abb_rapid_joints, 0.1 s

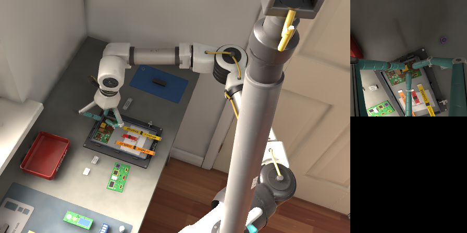R joints 108 30 -102 82 -85 76 -19, 654 -57 795, 10 7 -99, -34 -93 -10, 21, tips 0 -16 167, 15 8 167, -15 9 168. Torso joints 206. Camera -29 344 2037, 37 -42 -83, -62 -77 11
MoveAbsJ [108.1,30.3,-101.7,82.1,-85.0,76.0,-18.6], vmax, fine, tool0;
g_MoveTo 20.9;
Set_thumb [0.0,-16.4,167.3];
Set_index [14.8,8.4,167.5];
Set_middle [-14.8,8.6,167.8];
Set_torso [206.3];

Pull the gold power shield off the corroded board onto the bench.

MoveAbsJ [108.0,30.0,-101.4,83.8,-85.7,76.3,-27.0], vmax, fine, tool0;
Set_index [14.9,8.5,167.1];
Set_middle [-14.8,8.7,167.7];
